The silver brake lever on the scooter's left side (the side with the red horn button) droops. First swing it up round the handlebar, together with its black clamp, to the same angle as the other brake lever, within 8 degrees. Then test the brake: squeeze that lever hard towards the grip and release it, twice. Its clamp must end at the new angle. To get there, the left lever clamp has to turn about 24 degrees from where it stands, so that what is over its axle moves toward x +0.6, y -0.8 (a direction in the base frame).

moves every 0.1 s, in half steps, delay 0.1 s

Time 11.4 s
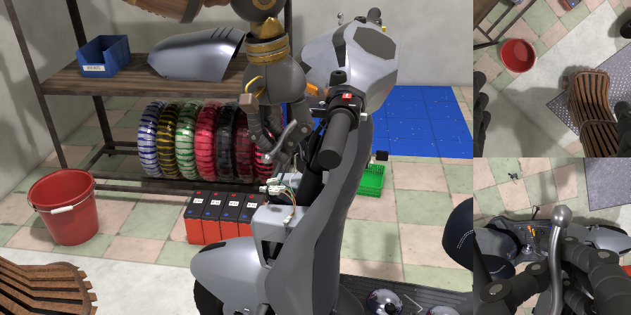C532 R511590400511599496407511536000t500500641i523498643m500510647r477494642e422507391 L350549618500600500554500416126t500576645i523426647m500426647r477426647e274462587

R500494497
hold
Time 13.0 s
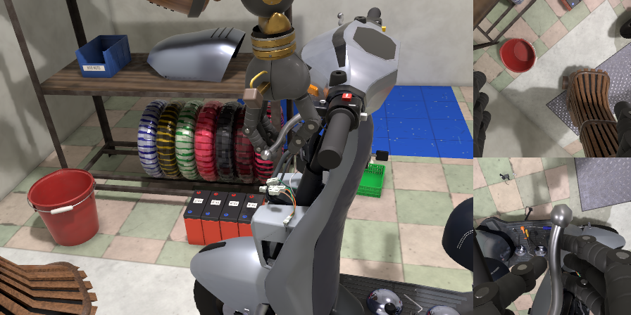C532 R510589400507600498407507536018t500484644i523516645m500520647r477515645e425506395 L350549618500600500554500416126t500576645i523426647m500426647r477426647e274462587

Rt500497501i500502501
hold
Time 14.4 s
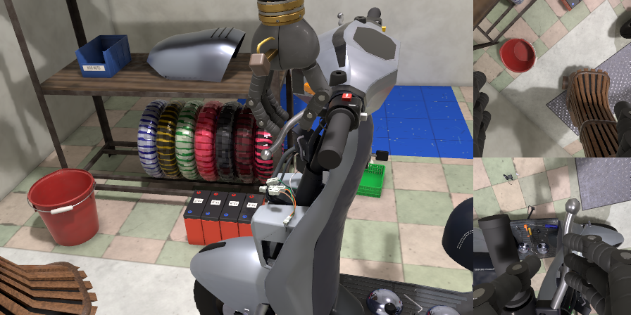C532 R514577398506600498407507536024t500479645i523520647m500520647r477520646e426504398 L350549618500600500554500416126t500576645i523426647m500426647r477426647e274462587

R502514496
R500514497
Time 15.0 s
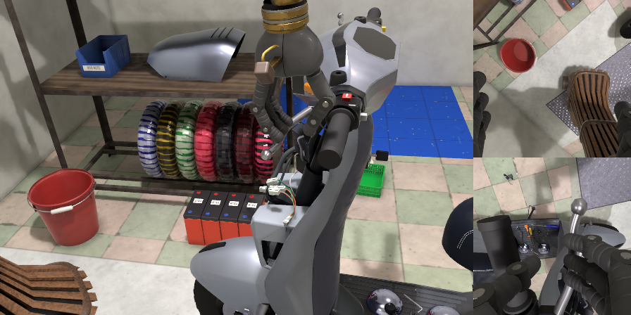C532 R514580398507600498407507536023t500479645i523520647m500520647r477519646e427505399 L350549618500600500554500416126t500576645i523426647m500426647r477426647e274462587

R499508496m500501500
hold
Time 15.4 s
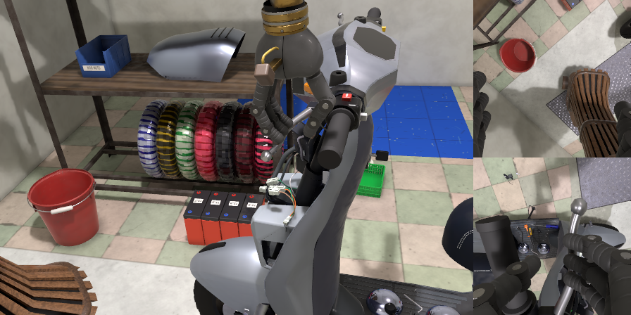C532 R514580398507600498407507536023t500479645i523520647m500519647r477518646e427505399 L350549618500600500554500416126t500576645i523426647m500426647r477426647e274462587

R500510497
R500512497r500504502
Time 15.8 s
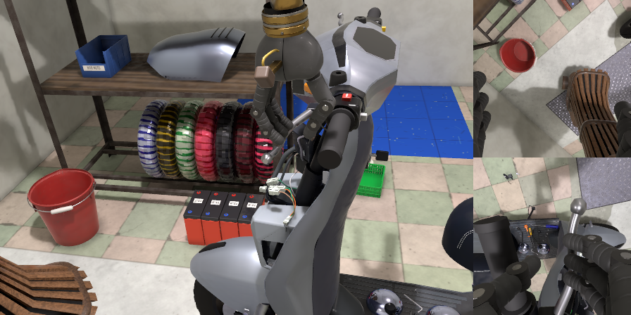C532 R514581398507600498407507536024t500479645i523520647m500520647r477518647e427505399 L350549618500600500554500416126t500576645i523426647m500426647r477426647e274462587

R499506496t500496500i500504500m500503500r500509501
R499502496t500487500i500512500m500512500r500519500
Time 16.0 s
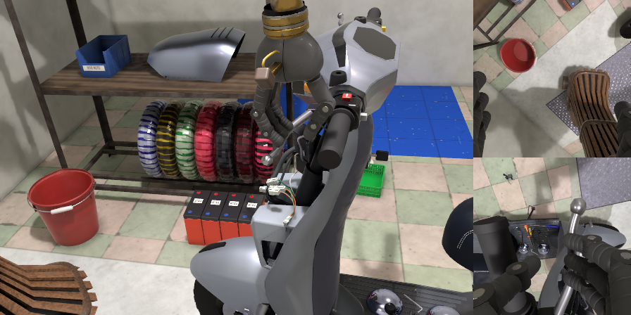C532 R514581398507600498407507536024t500479645i523520647m500520647r477518646e427505399 L350549618500600500554500416126t500576645i523426647m500426647r477426647e274462587

R500498497t500480500i500520500m500520500r500529500
R499494498500498500500t500474500i500525500m500528500r500541498
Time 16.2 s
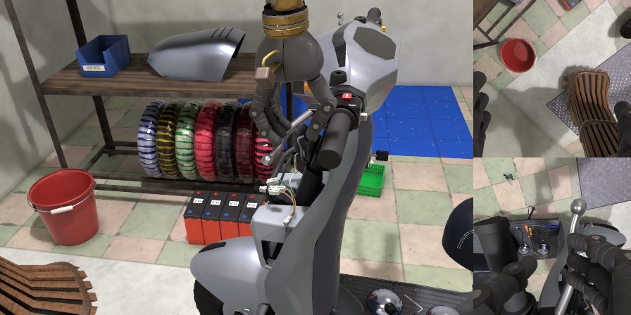C532 R514581398507600498407507536036t500473645i523527647m500526647r477527647e427505399 L350549618500600500554500416126t500576645i523426647m500426647r477426647e274462587

R500490497t500472500i500527500m500528500r500530499
R502488496500498500500t500471499i500524499m500524499r500521499
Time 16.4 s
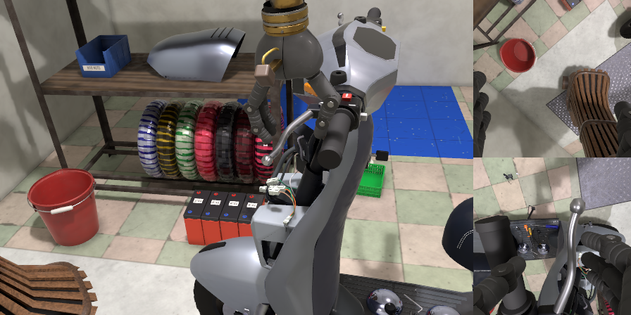C532 R514580398507600498407507536058t500463645i523538647m500538647r477545647e427505399 L350549618500600500554500416126t500576645i523426647m500426647r477426647e274462587

R506486495t500469498i500518499m500517499r500508500
R510488493499498498500t500471496
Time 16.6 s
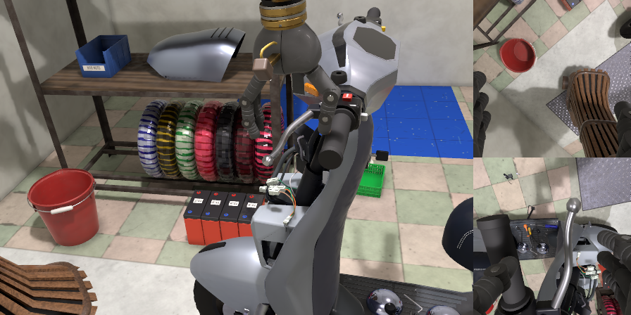C532 R514578398507600498407507535092t500449646i523557647m500558647r477563646e427504399 L350549618500600500554499416126t500576645i523426647m500426647r477426647e274462587

R510490493t500487498m500504500
R508488497500498500500t500499500
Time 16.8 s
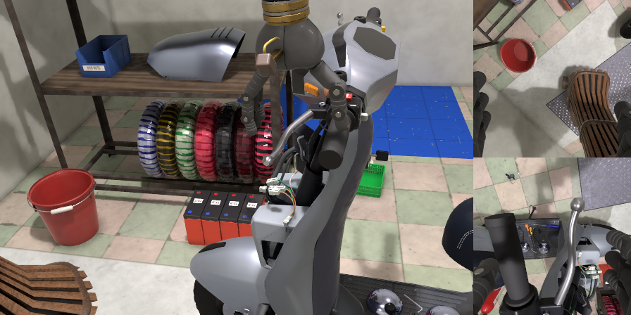C532 R515577398507600498406508534114t500432644i523563646m500563646r477564646e427504399 L350549618500600500554500416126t500576645i523426647m500426647r477426647e274462587

R508486497500498500500t500504501
R508490494497498500500
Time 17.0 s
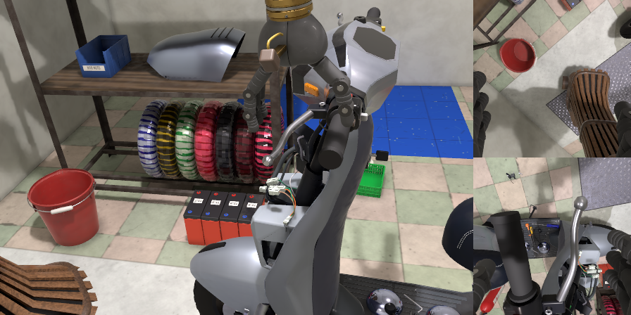C532 R516575398507600498406507534115t500432644i523564646m500564647r477564646e427504400 L350549618500600500554500416126t500576645i523426647m500426647r477426647e274462587

R512496493
R514500492
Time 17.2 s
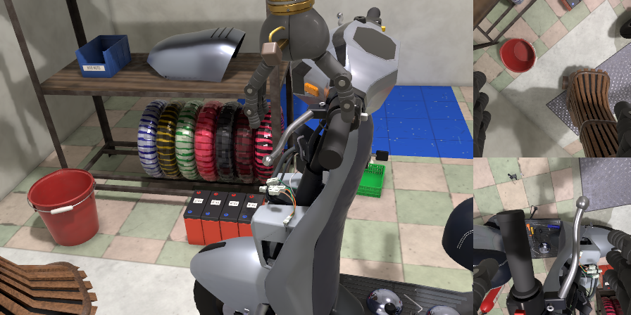C532 R517574397507600497406508533113t500434645i523564646m500564647r477564646e428504402 L350549618500600500554500416126t500576645i523426647m500426647r477426647e274462587

R512502493500498500500
R508502494
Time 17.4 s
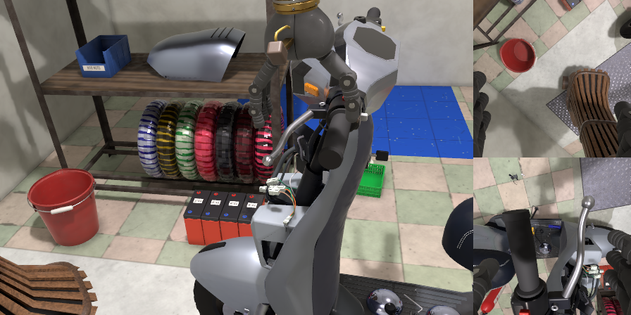C532 R518574397507600497406508533112t500434645i523564646m500564647r477564646e429505404 L350549618500600500554500416126t500576645i523426647m500426647r477426647e274462587

R505500494t500498500i500502500m500502500r500502500
R504500495
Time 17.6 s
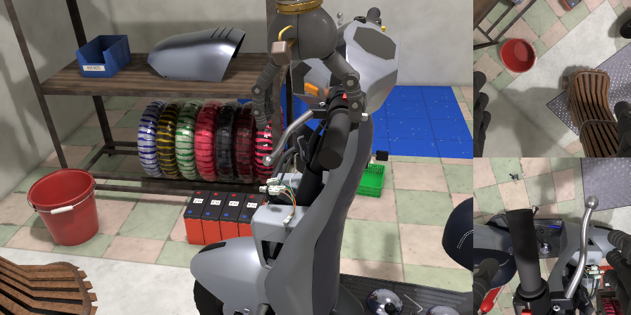C532 R519574397507600496406508532112t500434645i523564646m500564647r477564646e430505405 L350549618500600500554500416126t500576645i523426647m500426647r477426647e274462587

hold
hold
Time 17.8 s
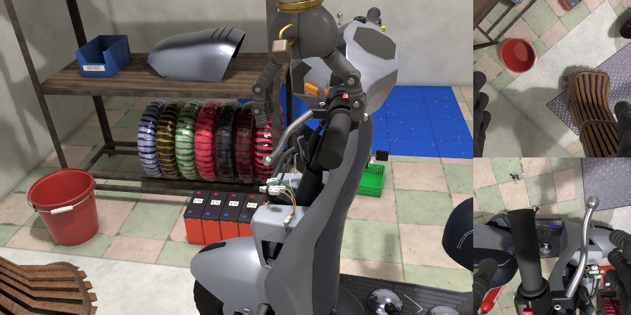C532 R519573397507600496406508532115t500433645i523565646m500566647r477565646e430506405 L350549618500600500554500416126t500576645i523426647m500426647r477426647e274462587

R502506496
R502514496
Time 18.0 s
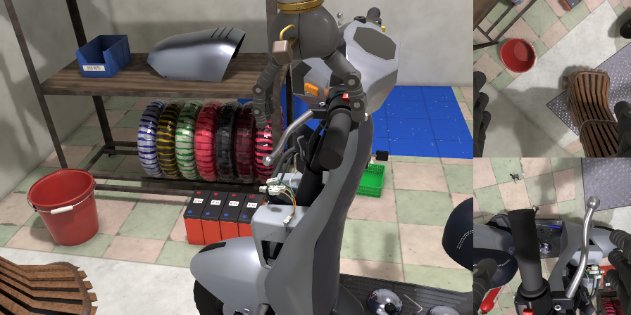C532 R519573396507600496406508532116t500432645i523566646m500566646r477566646e430506405 L350549618500600500554500416126t500576645i523426647m500426647r477426647e274462587

R502526496
R502534496
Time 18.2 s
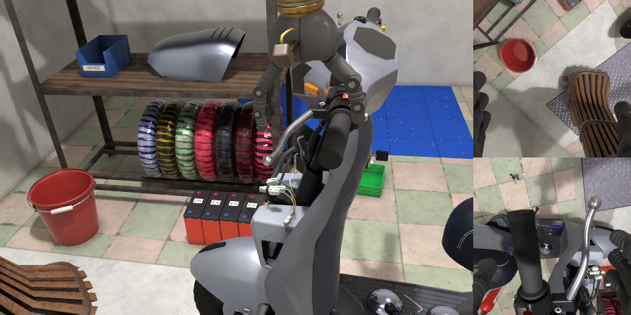C532 R519575396507600496406508532116t500432645i523566646m500566646r477566646e431506405 L350549618500600500554500416126t500576645i523426647m500426647r477426647e274462587

R504538495
R504534495
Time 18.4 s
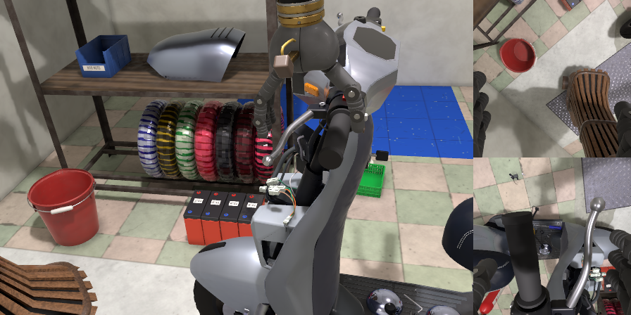C532 R520579396507600496406508532116t500432645i523566646m500566646r477566646e431508405 L350549618500600500554500416126t500576645i523426647m500426647r477426647e274462587

R502528496t500503500i500497500m500497500r500497500
R503520498t500506501i500497501m500498501r500496501
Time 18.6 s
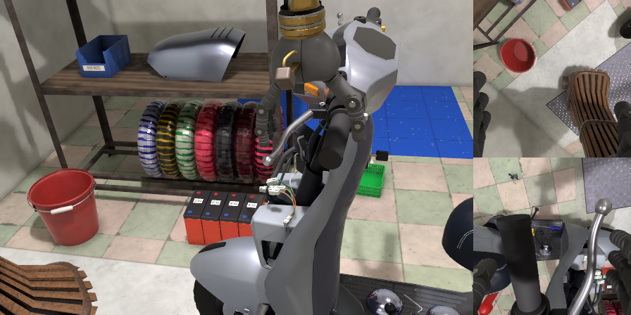C532 R520582396507600496406508532116t500432645i523566646m500566646r477566646e432509405 L350549618500600500554500416126t500576645i523426647m500426647r477426647e274462587

R503514498t500503500i500498500m500497500r500498500
Rt500504501i500498501m500498501r500497501
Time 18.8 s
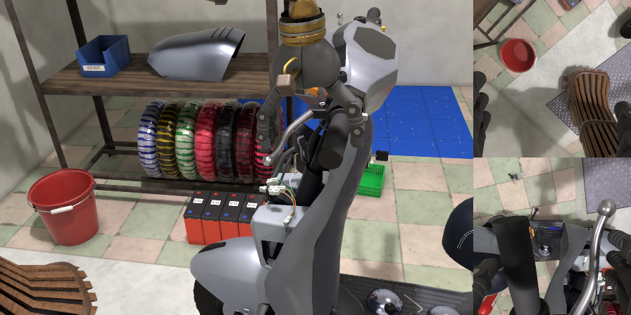C532 R520584396507600496406508532112t500435645i523564647m500565647r477564646e432510406 L350549618500600500554500416126t500576645i523426647m500426647r477426647e274462587

Rt500508502i500496501m500496501r500495501
Rt500499500i500500499m500500499r500501500
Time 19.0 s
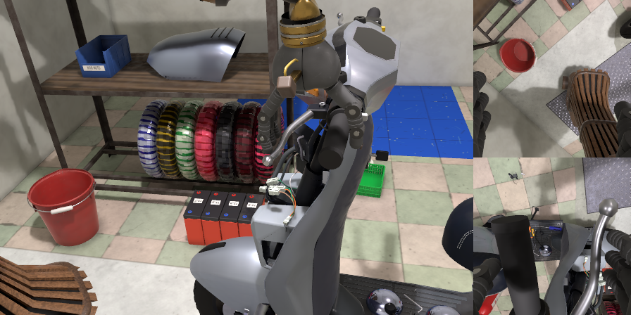C532 R520584396507600496406508532109t500437645i523563647m500563647r477562647e433510406 L350549618500600500554500416126t500576645i523426647m500426647r477426647e274462587

Ri500501499m500501499r500502499
Rr500502499
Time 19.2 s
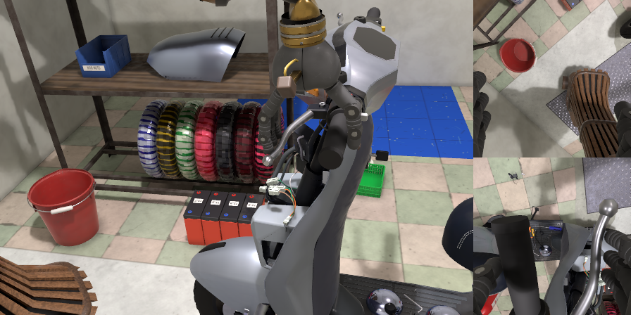C532 R520584396507600496406508532106t500439646i523561647m500562647r477561647e432510406 L350549618500600500554500416126t500576645i523426647m500426647r477426647e274462587

Ri500501500m500501500r500501500
R502504496
R502508496
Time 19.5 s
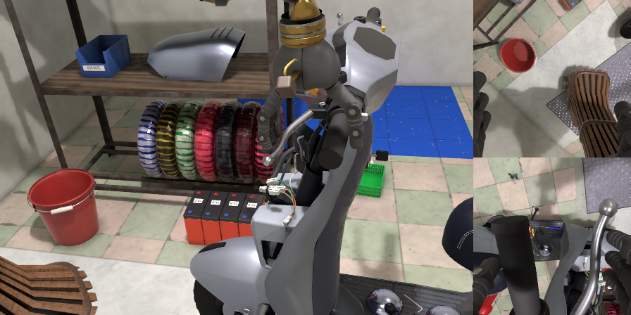C532 R520584396507600496406508532109t500436645i523563646m500563646r477563646e432510406 L350549618500600500554500416126t500576645i523426647m500426647r477426647e274462587

R503508498
R503506498
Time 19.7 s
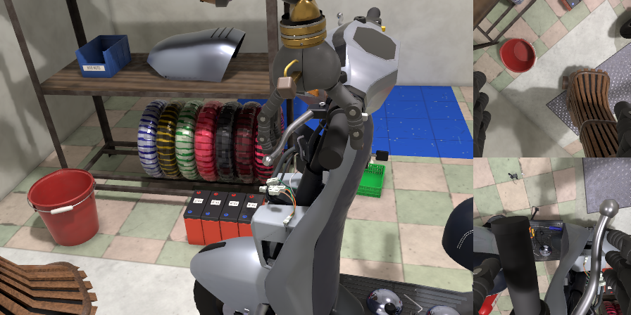C532 R520584396507600496406508532110t500436645i523563646m500563647r477563647e433511406 L350549618500600500554500416126t500576645i523426647m500426647r477426647e274462587

hold
hold
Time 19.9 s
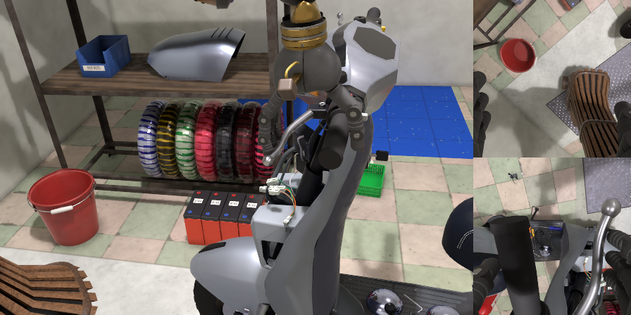C532 R521585396507600496406508532110t500436645i523563646m500563647r477563647e433511406 L350549618500600500554500416126t500576645i523426647m500426647r477426647e274462587

Rt500501500i500499500m500499500r500499500
R499502496t500510500i500490500m500491500r500491500
R498502497t500512500i500488500m500488500r500488500
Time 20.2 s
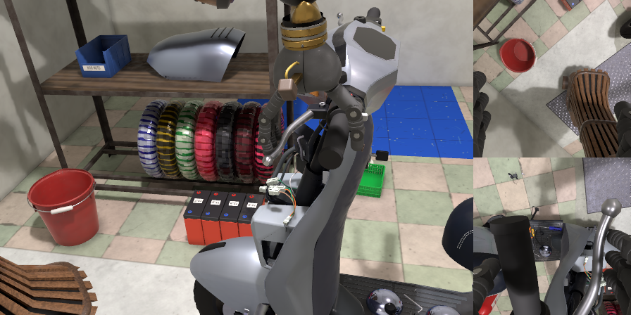C532 R521585396507600496406508532110t500436645i523563646m500563647r477563647e433511406 L350549618500600500554500416126t500576645i523426647m500426647r477426647e274462587

R500502497i500499500m500488500r500488500
Rt500499500m500501500r500488500
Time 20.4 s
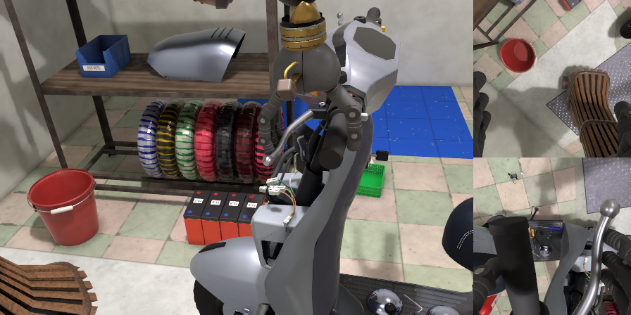C532 R520585396507600496406508532101t500440645i523559646m500559647r477558647e433511406 L350549618500600500554500416126t500576645i523426647m500426647r477426647e274462587

R505502496t500500501i500495501m500497501r500498501
R508502497t500514502i500487501m500490501r500492501
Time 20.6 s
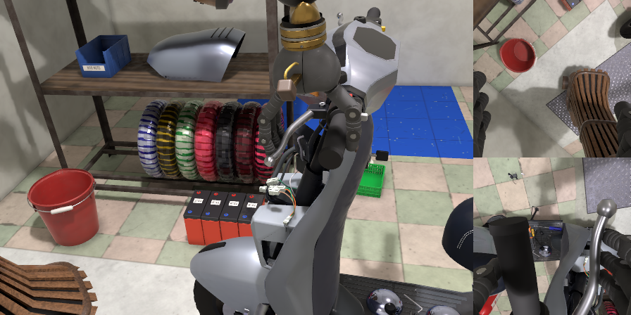C532 R520585396507600497406508532095t500443645i523558646m500555646r477553646e433511406 L350549618500600500554500416126t500576645i523426647m500426647r477426647e274462587

R511502494t500528500i500481501m500482500r500484500
R514502492t500531499i500481501m500481500r500482500
